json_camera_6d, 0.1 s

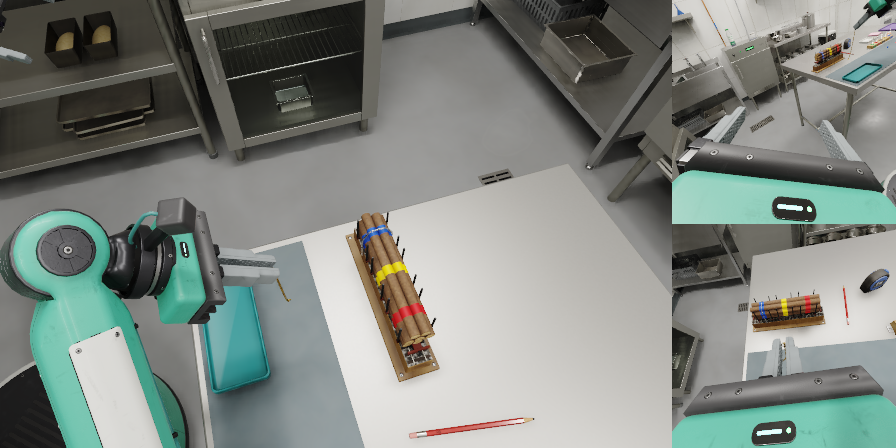R -82 53 502, 73 12 67, 34 78 -52, 7. L -535 -350 766, 96 27 9, -26 96 -12, 110. Camera 1518, -3 -54 -84
{"right": {"position": [-0.082, 0.053, 0.502], "rotation": [0.587, -0.611, -0.531, 0.344, 0.782, -0.519], "gripper": 0.007}, "left": {"position": [-0.535, -0.350, 0.766], "rotation": [0.123, -0.093, -0.988, -0.258, 0.958, -0.123], "gripper": 0.110}}

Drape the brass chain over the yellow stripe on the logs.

{"right": {"position": [-0.082, 0.053, 0.503], "rotation": [0.588, -0.610, -0.531, 0.343, 0.783, -0.519], "gripper": 0.000}, "left": {"position": [-0.535, -0.350, 0.766], "rotation": [0.122, -0.093, -0.988, -0.257, 0.959, -0.122], "gripper": 0.110}}
